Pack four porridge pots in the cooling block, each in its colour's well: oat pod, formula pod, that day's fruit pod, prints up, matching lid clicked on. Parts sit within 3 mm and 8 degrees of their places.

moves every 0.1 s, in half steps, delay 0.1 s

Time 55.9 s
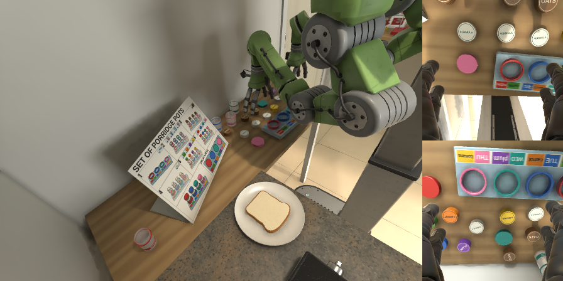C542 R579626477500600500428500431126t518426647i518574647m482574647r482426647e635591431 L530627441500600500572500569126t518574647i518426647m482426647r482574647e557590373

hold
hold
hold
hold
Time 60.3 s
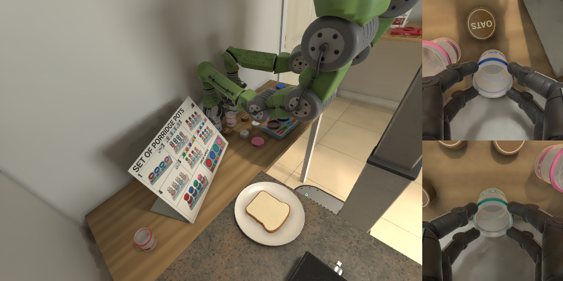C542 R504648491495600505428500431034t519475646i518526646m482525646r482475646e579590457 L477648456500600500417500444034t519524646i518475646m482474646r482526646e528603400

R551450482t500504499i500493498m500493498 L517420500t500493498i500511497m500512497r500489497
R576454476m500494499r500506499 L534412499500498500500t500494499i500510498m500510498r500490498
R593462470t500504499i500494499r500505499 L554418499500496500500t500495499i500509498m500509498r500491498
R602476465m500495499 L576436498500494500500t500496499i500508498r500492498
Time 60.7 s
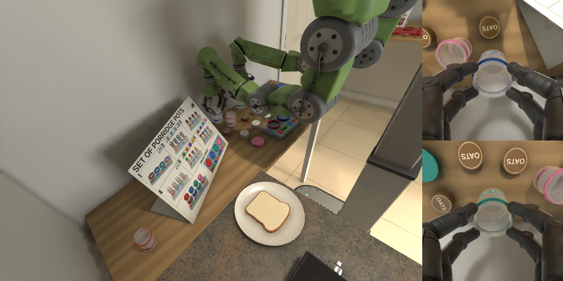C542 R518639487494600505428499431034t519475646i518526646m482525646r482475646e591593452 L483632456500600500418500443034t519525646i518475646m482474646r482526646e531595400

R604484464500498497500t500503499i500495499r500505499 L593456498499494499500i500507498m500507498r500493498
R604490464r500504499 L603480499499492499500t500497499i500505499m500506499r500494499
R602494465 L606494499499492499500m500505499r500495499
R602498465m500496499e587500461 L605508498500492497500
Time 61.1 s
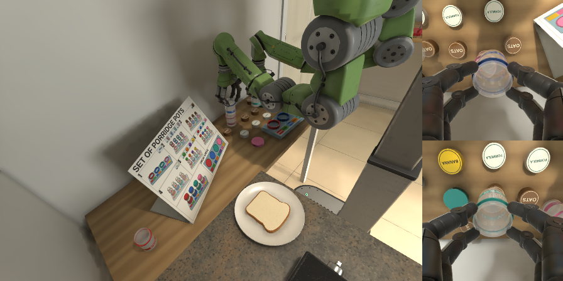C542 R540636479494600506429499430035t519475646i518526646m482526646r482475646e610597444 L504626456499600500421499438035t519525646i518475646m482474646r482526646e542592395

R604500464m500495499r500505499e588498460 L605516498500492497500i500505499
R604500464t500504499i500494498e587508458 L605524498499492499500
R604504464e585512457 L602530498499492499500
R602506465e585510454 L599534498500492497500e536504468
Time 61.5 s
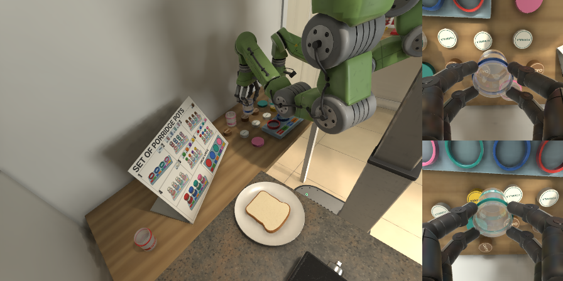C542 R561636472494600506429499430035t519475646i518526646m482526646r482474646e629599435 L525631456499600500425499434035t519525646i518474646m482474646r482526646e551597389

R597506465m500494498e580508454 L593534498500492497500e532494467
R577504471r500506498e563504463 L574526498e522498477
R553506479i500493498 L549520497500496500500e512508487
R527504489t500505499r500507499 L523508499
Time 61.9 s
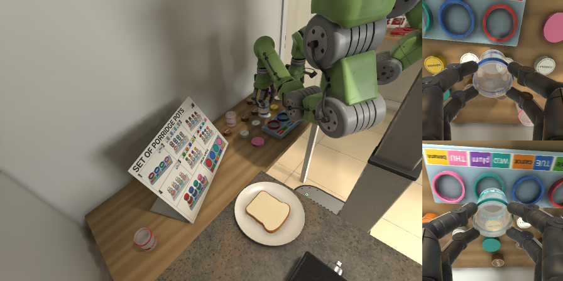C542 R577637467494600506428500430035t519475646i518526646m482525646r482475646e643600427 L541637456500600500428500430035t519525646i518474646m482474646r482526646e556596384

Ri500492498m500493498r500507498
R501500499t499506498m500492498r500508498 L499500499
hold
Rm500493498
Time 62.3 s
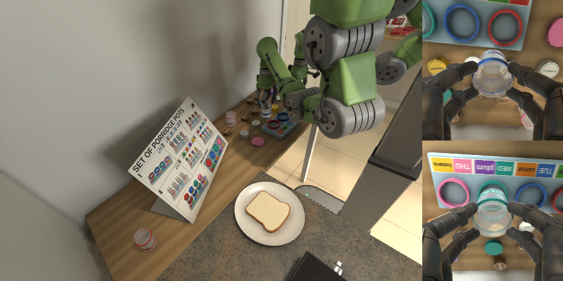C542 R578637467495600505429500430034t518475646i518526646m482525646r482475646e644600426 L542638456500600500428500430035t519525646i518474646m482474646r482526646e557597383

Rt500505499
R503500497t500506499i500491498m500492498 L503498497
R501500496m500491498r500509498
R501500496
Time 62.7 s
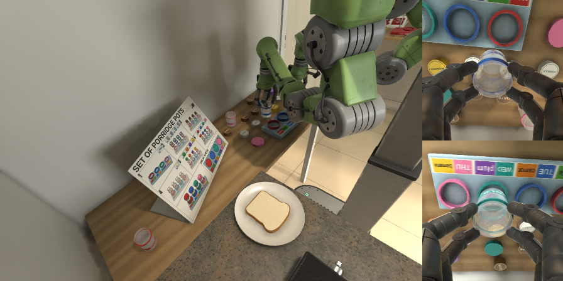C542 R578638466495600505428500430034t518475646i518526646m482525646r482475646e644600426 L542637456500600500428500430035t519525646i518474646m482474646r482526646e557597383

Ri500492498m500492498r500508498
Rt500505499m500493499r500506499
R501498499t500504499i500494499m500494499r500505499
R501502499t500503499i500495499m500495499r500504499
R500512500i500496499m500496499
